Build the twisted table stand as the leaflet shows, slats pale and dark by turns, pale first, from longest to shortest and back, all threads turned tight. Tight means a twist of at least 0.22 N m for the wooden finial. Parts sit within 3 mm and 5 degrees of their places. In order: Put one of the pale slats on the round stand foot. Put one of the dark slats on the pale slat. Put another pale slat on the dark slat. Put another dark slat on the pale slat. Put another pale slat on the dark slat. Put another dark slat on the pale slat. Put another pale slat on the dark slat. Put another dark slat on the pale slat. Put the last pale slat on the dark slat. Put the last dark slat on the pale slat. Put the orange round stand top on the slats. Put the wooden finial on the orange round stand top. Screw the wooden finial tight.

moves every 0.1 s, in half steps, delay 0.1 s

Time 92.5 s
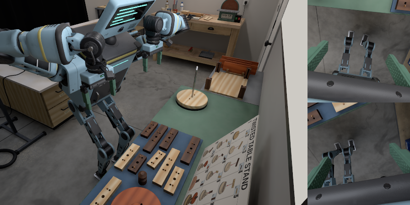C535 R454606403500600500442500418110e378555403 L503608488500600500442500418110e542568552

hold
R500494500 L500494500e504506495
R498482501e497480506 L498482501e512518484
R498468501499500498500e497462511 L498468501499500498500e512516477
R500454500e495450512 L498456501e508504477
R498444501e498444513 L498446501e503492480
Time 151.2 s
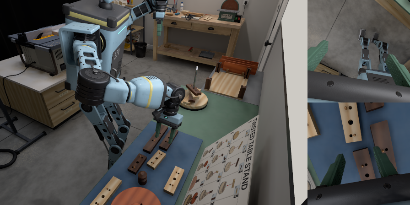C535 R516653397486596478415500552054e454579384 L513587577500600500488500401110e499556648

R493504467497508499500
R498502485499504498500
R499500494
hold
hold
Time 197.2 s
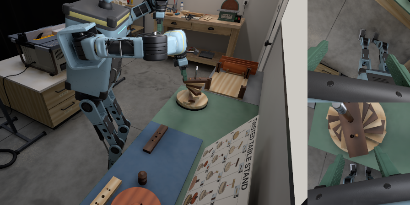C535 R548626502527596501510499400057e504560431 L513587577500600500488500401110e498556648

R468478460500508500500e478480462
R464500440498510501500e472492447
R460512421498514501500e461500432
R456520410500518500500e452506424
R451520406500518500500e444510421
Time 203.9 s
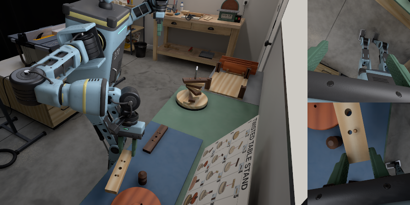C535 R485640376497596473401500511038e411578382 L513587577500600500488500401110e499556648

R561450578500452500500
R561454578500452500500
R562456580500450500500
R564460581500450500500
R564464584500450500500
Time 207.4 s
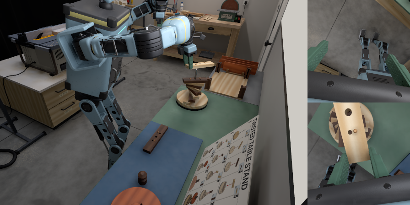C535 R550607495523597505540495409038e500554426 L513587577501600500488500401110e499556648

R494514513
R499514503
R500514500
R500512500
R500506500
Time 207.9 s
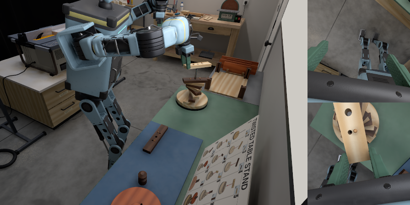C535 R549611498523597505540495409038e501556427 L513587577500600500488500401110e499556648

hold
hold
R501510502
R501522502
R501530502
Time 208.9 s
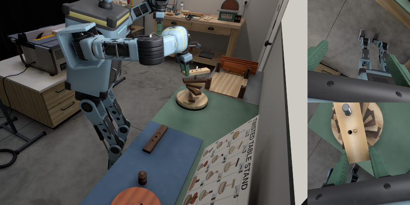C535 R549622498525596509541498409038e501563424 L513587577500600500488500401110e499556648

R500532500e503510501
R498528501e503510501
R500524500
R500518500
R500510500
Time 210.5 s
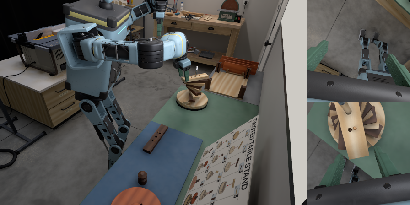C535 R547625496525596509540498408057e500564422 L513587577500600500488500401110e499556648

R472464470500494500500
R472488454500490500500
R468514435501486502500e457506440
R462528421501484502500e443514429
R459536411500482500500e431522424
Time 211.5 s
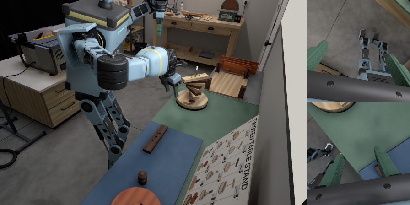C535 R527633457521596516565499424057e466570389 L513587577500600500488500401110e499556648

R455538404498480501500
R455538404500478500500
R456540406501478502500
R456538406498480501500
R455538404498480501500
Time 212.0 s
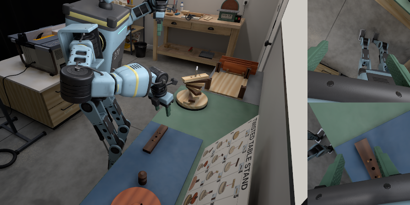C535 R515644431516597520579499439057e440576381 L513587577500600500488500401110e499556648

R456538406500478500500
R459536411500480500500
R464532421500482500500
R473524440498486501500
R481516458498492501500
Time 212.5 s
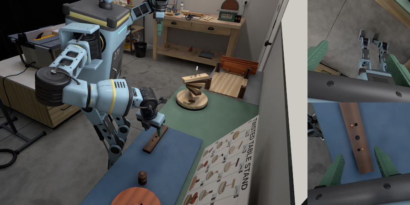C535 R505653409512597523588500453057e426577380 L513587577500600500488500401110e499556648

R488510475500496500500
R494504490500498500500
R499500498
hold
hold
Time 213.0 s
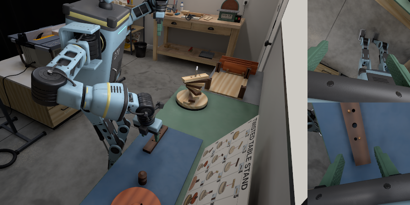C535 R503654405512597523589500455057e424577380 L513587577500600500488500401110e499556648

hold
R500518500
R500536500
R501546502
R501550502
R500544500
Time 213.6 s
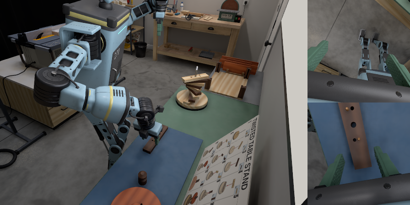C535 R503662406511597523589500455057e427578380 L513587577500600500488500401110e499556648

R500534500
R499518498
hold
R500500500
R500500500500500500460
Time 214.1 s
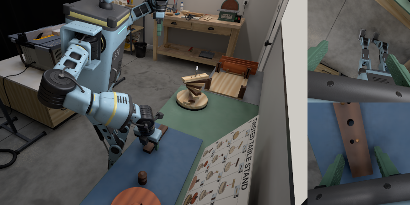C535 R503668406512597523589500455057e429579380 L513587577500600500488500401110e499556648

R500500500500500500460
R500502500500500500460
R500502500500500500490
R500502500500500500490
R500502500500500500490
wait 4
R500482500
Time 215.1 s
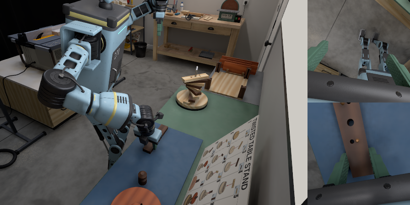C535 R503668406512597523589500455038e429579380 L513587577500600500488500401110e499556648

R501460502
R506438506
R512428514500502500500
R527432531500504500500
R541442548500506500500
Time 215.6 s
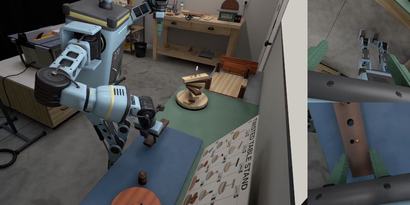C535 R505654408512597522589499454038e427577380 L513587577501600500488500401110e499556648

R553452562500508500500e556490501
R559456572500510500500e569486504
R565456574502510499500e578484508
R563460575502508499500
R562458573500510500500
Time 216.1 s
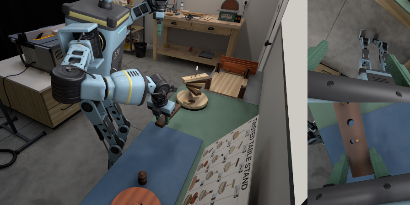C535 R520642425514597521585499447038e446574382 L513587577500600500488500401110e499557648

R563454575500510500500
R563458575502510499500
R563460575502510499500
R563458575502510499500
R563456575500508500500e579474547
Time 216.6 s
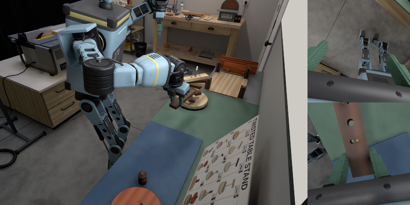C535 R537630446516597520579499439038e468569390 L513587577500600500488500401110e499557648

R563456575499510498500e575468552
R563458575501510497500
R560460574502510499500
R562456573500510500500
R562458573500510500500
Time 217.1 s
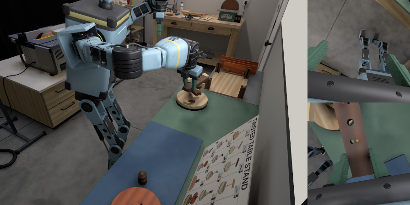C535 R554618466518597518573499432038e488562406 L513587577500600500488500401110e499556648

R562460573502510499500
R556462567501508497500e548476572
R546466557499506498500
R534474540499506498500
R522486527
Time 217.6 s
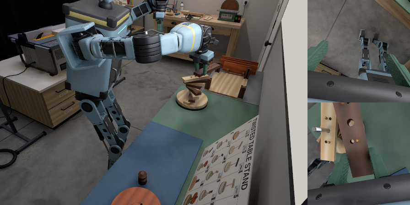C535 R568608483520597516568499426038e500557424 L513587577500600500488500401110e499556648

R511494512502502499500
R504498502
hold
R500498500
hold
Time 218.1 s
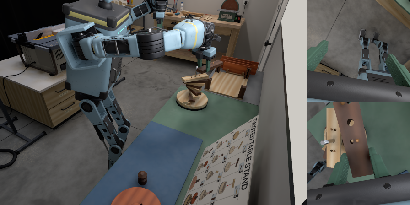C535 R570607486520597516566499425038e501557426 L513587577500600500488500401110e499556648

hold
R484500512498500501500
R464500522496500500500
R450500533495500498500
R441500538496500500500e496480500
R448502534495500503500
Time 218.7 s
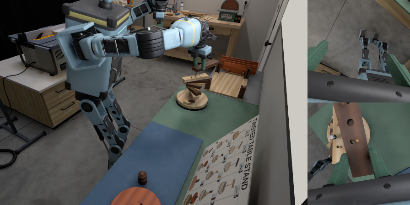C535 R562607491521597513566496425038e500554425 L513587577500600500488500401110e499556648

R461504524497500502500
R478508515
R493512504
R500516500500500500500
R500516500
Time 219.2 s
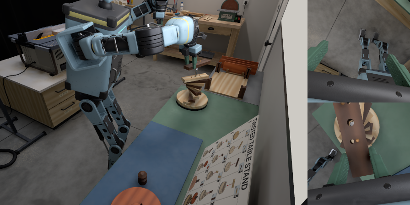C535 R555610495520597511566495425038e500554426 L513587577500600500488500401110e499556648

hold
hold
hold
R500510500
R501522502
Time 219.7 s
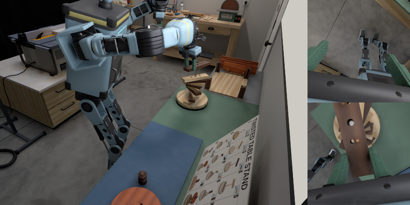C535 R555612496520597511566495425038e500555426 L513587577501600500488500401110e499556648

R501530502
R501530502503500498500
R500532500508500498500
R500534500509500500500
R500530500
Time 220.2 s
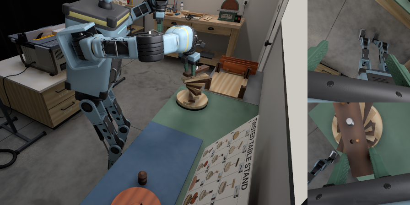C535 R555621496520597515566498425038e500561424 L513587577500600500488500401110e499556648

R500526500503500501500e500508496
R500522500
R500520500
R500510500
hold
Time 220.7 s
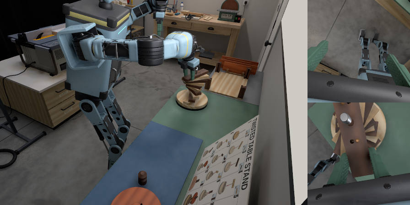C535 R555626496520597516566499425038e501563423 L513587577500600500488500401110e499556648

hold
R500500500500500500519
hold
hold
hold
R498490497
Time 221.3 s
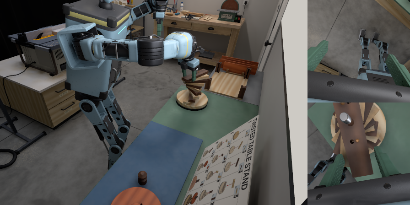C535 R555626496520597516566499425057e501563423 L513587577500600500488500401110e499556648

R492474493
R485456486
R481448474
R476458461
R474482446498498501500e466488457
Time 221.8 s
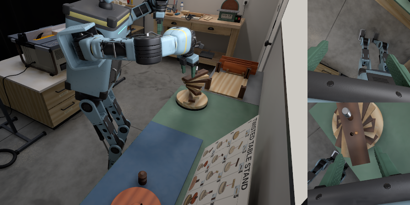C535 R552617491520597516566499425057e496558417 L513587577500600500488500401110e499556648

R470504427498498504500e458498446
R468514410498500504500e448508437
R464520401496500505500e441514432
R463520399496498505500e437516437
R462522400496498505500e434518441
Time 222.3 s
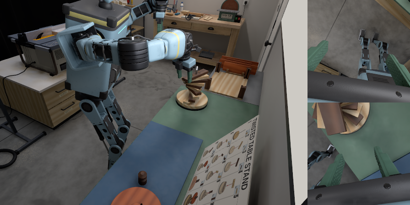C535 R543619469518597514567498426057e482561401 L513587577500600500488500401110e499556648

R462520400e430516445
R462524400496500505500e427518449
R464520401496500505500e430518457
R464520401496498505503e427520461
R463524399e428520467
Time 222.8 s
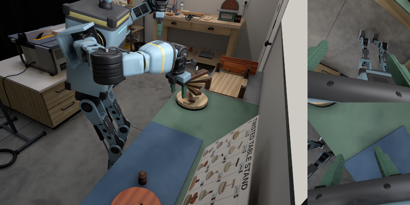C535 R533624442514598511568499427057e462566387 L513587577501600500488500401110e499556648

R463520399498500504500
R462520400496500505500
R462522400496498505500
R463522399496498505500
R464520401
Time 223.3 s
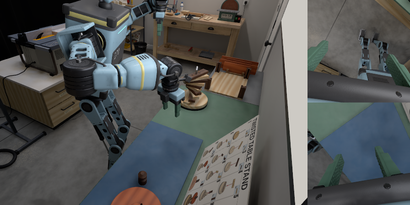C535 R523630414510599509569500428060e444571381 L513587577500600500488500401110e499556648

R463520399495500503500
R462522400496500505500
R463522402496500505500
R464520401
R463520399497498502500
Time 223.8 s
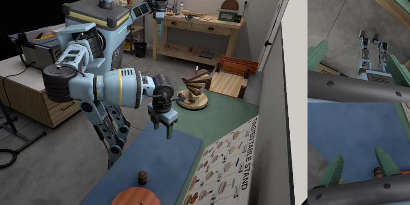C535 R513636387507600506569500428060e431574380 L513587577500600500488500401110e499556648

R463520399495498503500
R463522402496500505500
R464522401496500505500
R463522399495498503500
R464520401495498503500
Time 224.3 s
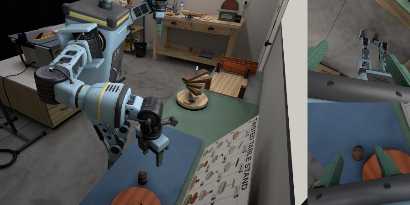C535 R503642360503600504570500429060e428575380 L513587577500600500488500401110e499556648

R463520402
R465518405497500502500
R469518414495500503500
R477514430e532496500
R484510452497500502500
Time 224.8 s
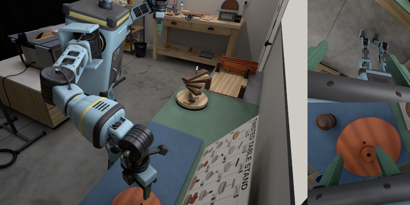C535 R494647335501600501571500429060e434576380 L513587577500600500488500401110e499556648

R493502472
R494504490
hold
hold
hold
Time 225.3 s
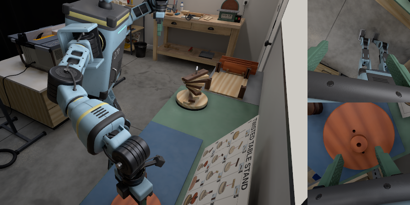C535 R492648330500600500571500429060e436576380 L513587577500600500488500401110e499556648

R503514501500504500500
R503530501500508500500
R502544499501510502500
R502552499500510500500
R503550501500506500500
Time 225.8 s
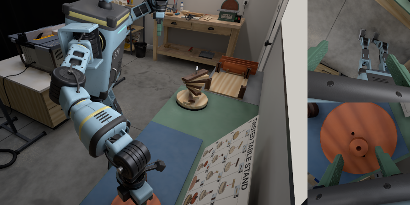C535 R493655330500600500567501425060e440578381 L513587577500600500488500401110e499556648

R500538500
R500520500
hold
R500500500
R500500500500500500460
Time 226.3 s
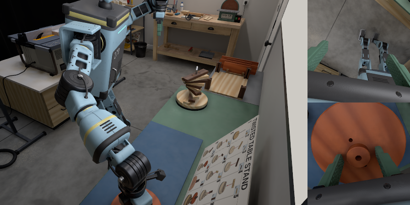C535 R493662330500600500565500424060e442580381 L513587577500600500488500401110e499556648

R500500500500500500460
R500500500500500500460
R500500500500500500460
R500500500500500500490
R500500500500500500490
R500500500500500500490
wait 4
R500480500
